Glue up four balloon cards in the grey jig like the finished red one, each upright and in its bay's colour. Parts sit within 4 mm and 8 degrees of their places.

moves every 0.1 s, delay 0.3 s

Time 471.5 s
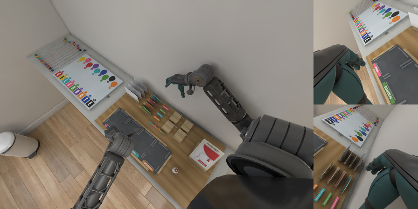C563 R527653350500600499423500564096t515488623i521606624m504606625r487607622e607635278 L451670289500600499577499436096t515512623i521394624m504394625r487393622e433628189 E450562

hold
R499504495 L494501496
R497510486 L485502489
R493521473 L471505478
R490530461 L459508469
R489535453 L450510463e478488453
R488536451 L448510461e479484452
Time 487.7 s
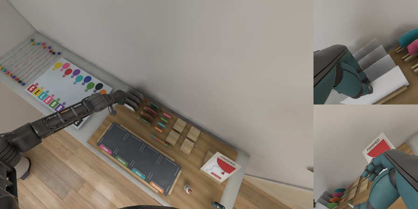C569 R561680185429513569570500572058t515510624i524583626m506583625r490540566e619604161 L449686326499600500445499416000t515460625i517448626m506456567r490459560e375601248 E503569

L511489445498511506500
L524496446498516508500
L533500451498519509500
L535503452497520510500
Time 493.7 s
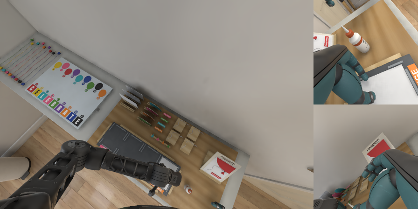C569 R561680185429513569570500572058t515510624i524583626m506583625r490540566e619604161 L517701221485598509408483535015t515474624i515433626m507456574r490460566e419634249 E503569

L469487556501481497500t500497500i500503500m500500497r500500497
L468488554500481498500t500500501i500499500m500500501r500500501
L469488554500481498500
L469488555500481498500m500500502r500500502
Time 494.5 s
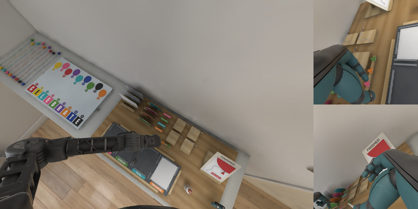C569 R561680185429513569570500572058t515510624i524583626m506583625r490540566e619604161 L492691265488599502402489483012t515472625i516434625m506456574r490460566e389617249 E503569

L468488554501481498500
L469488554500481498500
L468488554500481498500
L468487555501482497500
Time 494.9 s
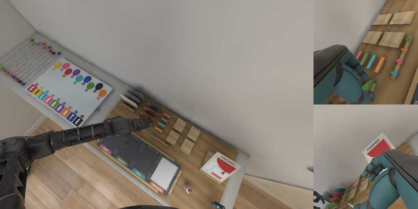C569 R561680185429513569570500572058t515510624i524583626m506583625r490540566e619604161 L480686287492600500410493458013t515473625i516434625m506456574r490460566e381609249 E503569

L468488554501482497500
L469489554501482498500
L471490552501482498500
L473493547501483498500e504496508
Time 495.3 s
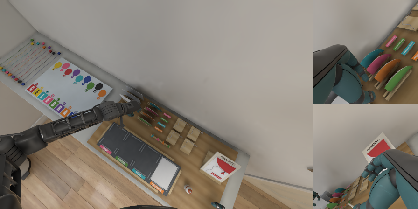C569 R561680185429513569570500572058t515510624i524583626m506583625r490540566e619604161 L467681309496600499424496436013t515473625i516434625m506456574r490460566e378604249 E503569

L479500534501487499500
L487506522500492499500
L495507509
hold
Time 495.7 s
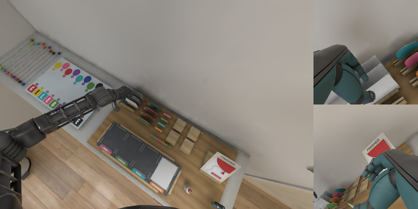C569 R561680185429513569570500572058t515510624i524583626m506583625r490540566e619604161 L456678330499600499442498419013t515473625i516434625m506456574r490460566e378603251 E503569

hold
L500500500
L500502500t500494500i500503501
L499509501
L499516501t500494500i500505500
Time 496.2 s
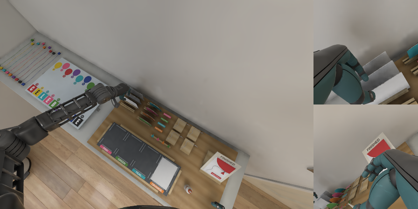C569 R561680185429513569570500572058t515510624i524583626m506583625r490540566e619604161 L454680333500600499445499416013t515473625i516434625m506456574r490460566e380603253 E503569

L500516500t500494500i501507500
L500511500501500501500t500495500i501507500
L500506500t500495500i501507500
Lt500495499i501507499
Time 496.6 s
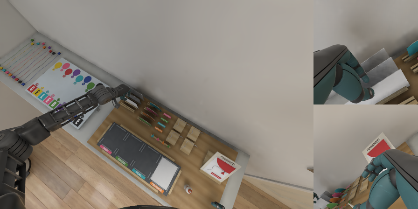C569 R561680185429513569570500572058t515510624i524583626m506583625r490540566e619604161 L453684334499600499445499416004t515467625i516439626m506456574r490460566e381605253 E503569

Lt499494499
Lt500495498i500505498m500500499r500500499
Lt501494498i501507498m500500497r500500497
hold
